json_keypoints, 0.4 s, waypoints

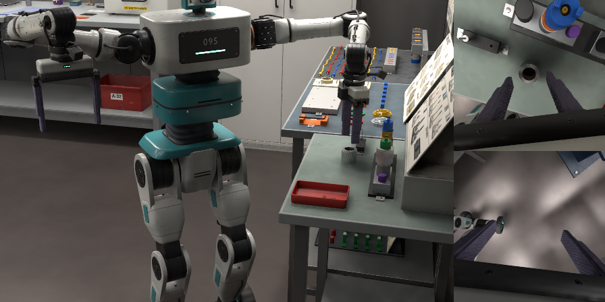R 342 -487 246, 0 0 -100, 0 -100 0, 128. L 408 353 88, 0 0 -100, 97 -25 0, 64. Base. Camera 1883 -815 771, -83 42 -37, 45 89 -1
{"right": {"points": [341.8, -486.9, 366.2, 341.8, -413.0, 246.1, 341.7, -561.0, 246.2]}, "left": {"points": [408.2, 353.2, 207.7, 448.8, 342.9, 87.6, 367.1, 363.8, 87.8]}, "base": [0.0, 0.0, 0.000]}

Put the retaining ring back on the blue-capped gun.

{"right": {"points": [341.6, -486.9, 365.8, 341.7, -412.9, 245.8, 341.6, -560.9, 245.8]}, "left": {"points": [407.4, 354.3, 147.4, 448.8, 346.6, 27.3, 365.8, 361.9, 27.4]}, "base": [0.2, 0.0, 0.001]}
